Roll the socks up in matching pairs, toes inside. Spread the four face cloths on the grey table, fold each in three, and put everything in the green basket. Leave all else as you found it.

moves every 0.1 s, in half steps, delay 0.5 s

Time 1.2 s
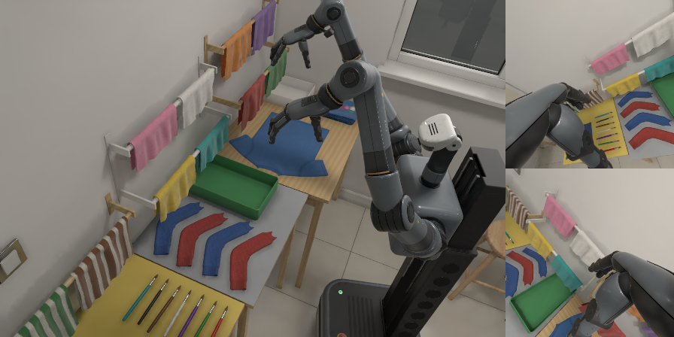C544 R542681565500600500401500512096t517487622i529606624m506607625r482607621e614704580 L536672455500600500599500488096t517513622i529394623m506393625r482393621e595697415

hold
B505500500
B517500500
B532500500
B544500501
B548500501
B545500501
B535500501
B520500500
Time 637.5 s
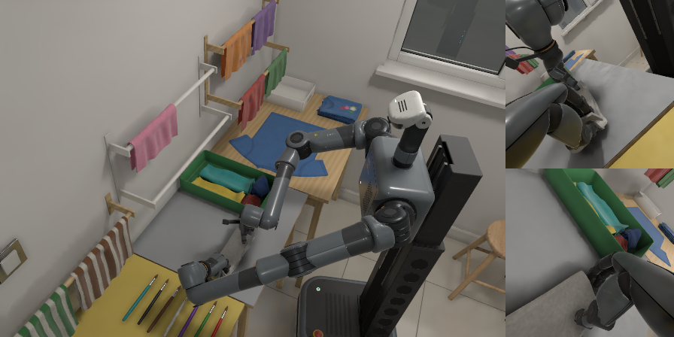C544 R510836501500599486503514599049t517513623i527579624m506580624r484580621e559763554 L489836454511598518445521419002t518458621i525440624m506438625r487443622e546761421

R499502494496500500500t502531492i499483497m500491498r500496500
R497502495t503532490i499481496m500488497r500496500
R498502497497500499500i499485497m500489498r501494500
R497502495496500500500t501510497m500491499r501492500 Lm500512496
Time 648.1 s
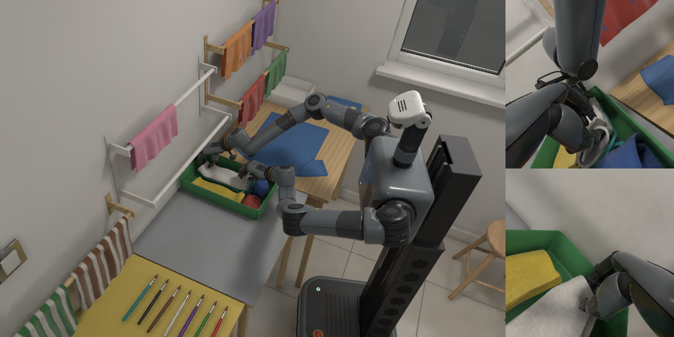C544 R465826590478597502403477513017t517529624i525562624m506563625r486561621e581749601 L513821570461588527574547452018t517471624i525436625m506437624r486438621e548761460

R508482491501500509500t500498500i500502500m500502500r500502500e516502512 L514472460501492502500e490484471
R515486489501500509500t500498500i500502500m500502500r500502500e521506513 L511472452500492500500
R519488485501502509500 L512476445500492500500
R521490485502502508500 L509482444501492502500
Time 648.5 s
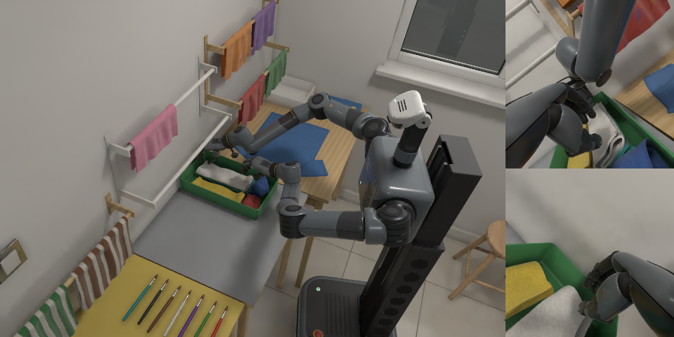C544 R465818590467594504406467513025t517526624i525568625m506568625r486568621e585750604 L518810564459587527573549453031t516477624i526430625m506429625r485429621e545756454

R513494490 L505490465
R503500498499500503500
hold
hold
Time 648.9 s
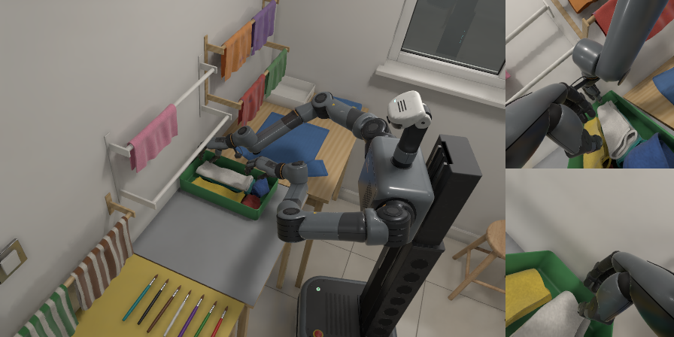C544 R468816588462592505409461514028t517524624i526569625m506570625r485570621e590751607 L520805555457587525576550457032t517477624i526429625m506429624r485429621e542754445

hold
hold
R501496497
hold
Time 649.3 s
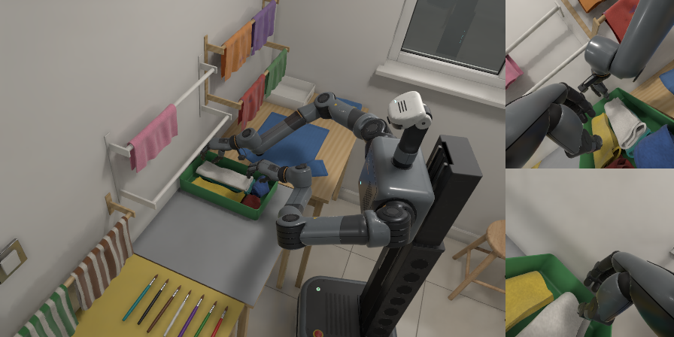C544 R469815587459591505410459514029t517524624i526570625m506570625r485570621e592752608 L521803550456587525576550459032t517477624i526429625m506429624r485429621e542753442

R500498500 L500500500
hold
hold
hold
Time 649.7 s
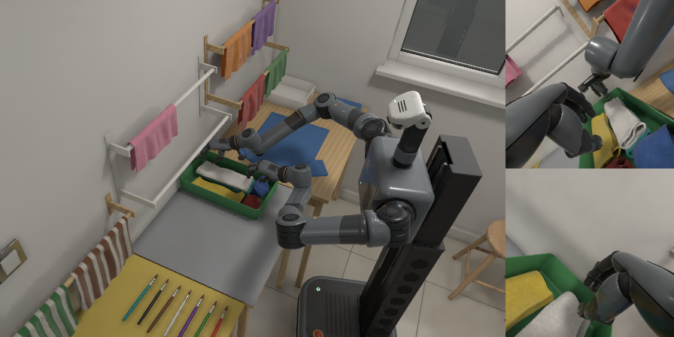C544 R469815586459591505410459514029t517524624i526570625m506570625r485570621e592752608 L521803550456587524576550459032t517477624i526429625m506429624r485429621e542753442

R526496480493504504500 L484486465511498496500e497492455
R552490463484506509500 L469470430524494493500e499490410
R560482456481508511500 L464464417530494492500e508494394
R556480456479508512500 L466464421530494492500e516496396
R552480458479508512500 L466466425529494490500e523496404
R547482461479508512500 L466468429527494491500t500499500i500501500m500501500r500501500e528498410
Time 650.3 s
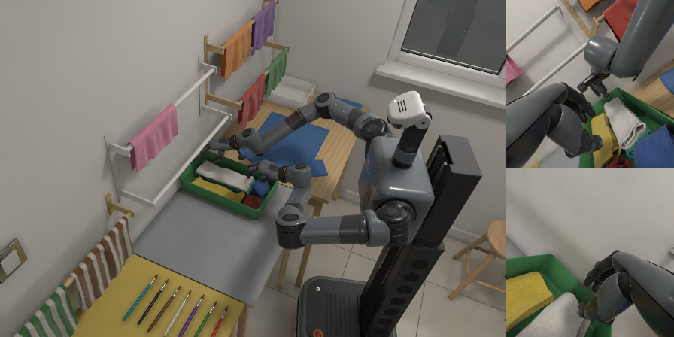C544 R470814586459591505410459515029t517524624i526570625m506570625r485570621e593752609 L521803550457586525576550459032t517477624i526429625m506429624r485429621e542753438

R540478461479508512500 L467468431527494491500e533494416
R535474461481508511500 L467468431530494492500e537494421
R528472465481508511500 L468466433530494492500e540494429
R521472469478508510500 L470466436527494491500e541494435
